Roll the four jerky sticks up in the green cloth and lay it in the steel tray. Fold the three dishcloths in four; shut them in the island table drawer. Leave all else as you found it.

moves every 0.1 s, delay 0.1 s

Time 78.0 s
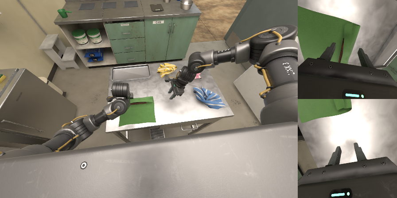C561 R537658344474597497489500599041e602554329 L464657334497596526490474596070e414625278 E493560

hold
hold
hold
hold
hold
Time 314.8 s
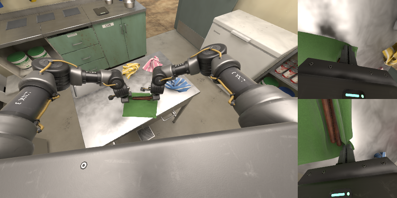C561 R509671355496594535489465593002e563572335 L458671350495594534489466593002e409572316 E493560

R498502516 L498501510
R498502518 L498501512e503496502
R497502518 L498501512
R498502513 L498501508
hold
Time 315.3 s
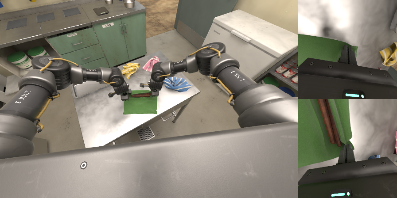C561 R507671362496594534489465593002e562571335 L457671354495594534489466593002e410571317 E493560

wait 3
R500500501
hold
hold
R500501500
hold
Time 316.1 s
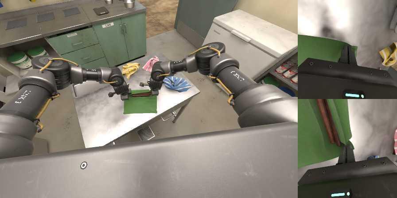C561 R507671363496594534489465593002e562571335 L457671354495594534489466593002e410571317 E493560

R500501500500500500510 L500501501500500500510
R500502500500500500506 L500501501500500500507
R500502500499500500512 L501500501500501500512
hold
R499500500499500500509 L501500500500500500504
R500497499 L501495499
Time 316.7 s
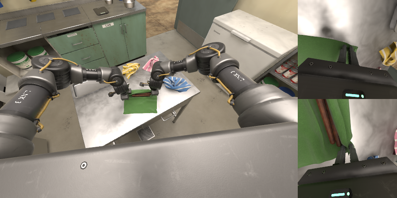C561 R507670363496594534489466593015e562571335 L457670354495594534489466593015e411571317 E493560

R500492498499500500500 L501491498499500500500
R501486496498500500500 L500485496
R501483494498500500503 L500483494498500499503
R502484493 L500484493498500499500
R501488493499499499500 L500488493498502500500
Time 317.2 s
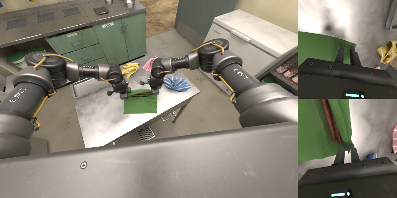C561 R508664360496595531489468594018e563567336 L457664352496595532489468594018e408567317 E493560

R501494493498493498500 L500494493498508501500
R500498493497488497503 L500498493497514502503
R501500492497485497500 L501500492497517503500
R500500490497484497500 L501500491497518503500
R501500489497484498500 L501500491497518502500e497494500
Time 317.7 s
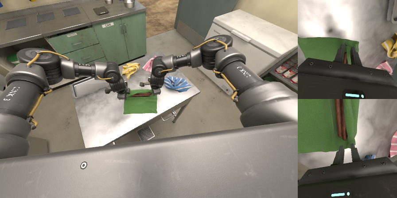C561 R508663356495596526469473591021e565564336 L457662348499596528512472595021e406564317 E493560

R501500489497484498504 L501500490497518502504e498491501
R501500489498484497500e500493501 L501500490497518503500e498493501
R500500488498484497500e498492501 L501500489497518503500e497496500
R500499487498484497500 L500500489497518502500e499495500
R500500486497485497503 L500500488497518502503e498495500
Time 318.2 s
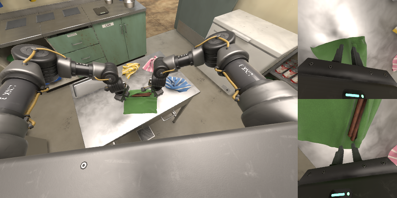C561 R508663350493598521443479580025e565561336 L458663343503597522542478588025e405561317 E493560

R501500485497485497500 L501500488497518502500
R501500485497484498500 L501500487497518503500
R501499484497484498500 L501500487497518503500
R501500484497484497503 L501500487497518503504
R501500483498484497500 L500500486497518503500
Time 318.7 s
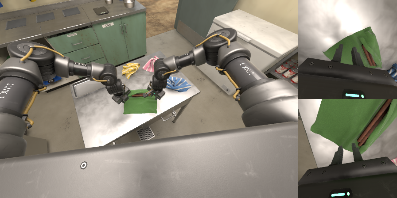C561 R509663343492599513423486562031e565560337 L458662337505599516569485571032e405559317 E493560

R500500482498484497500 L500500485497518502500
R501500481497485497500 L501500485497518502500
R501500481497485497504 L501500486497518503503
R501500481497484497500 L501500485497518503500e506492503
R501500480498484498500 L501500483496518503500
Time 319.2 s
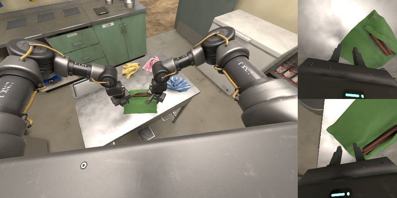C561 R509663333495600507408492539035e563559337 L458663329504599509588492546035e407557318 E493560

R501500479498484498500 L500500483497518502500
R500500478497485497503 L500500483497518502503
R500499478497485497500e487495500 L500500482497518502500
R500499478497484497500 L500500482497517503500
R501500477498484497500 L501500482497517503500
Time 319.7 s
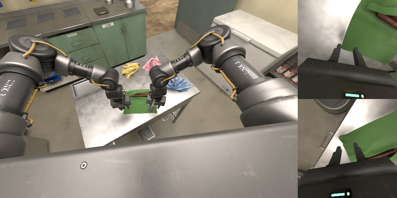C561 R509662322498600502401498512038e558557337 L459663320502600503599498516038e409555319 E493560

R501500478498486497500 L501499483497516503500
R500500486498491499500 L500499489498510502500
R500500495499497500503 L500500496499504500503
hold
hold
